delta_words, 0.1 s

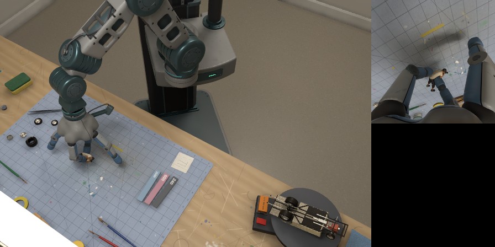R -306 912 530, -4 98 -20, -22 -21 -95, 9, tips 0 -13 158, 107 0 150, 0 15 158, -107 0 150. Camera 1758, 0 82 57, 100 0 0

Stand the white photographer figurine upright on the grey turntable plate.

R left 1 up 8 near 2 tipnear 10 ccw 8 tipleft 2 close 9t500504498i500500500m500495497r499500500
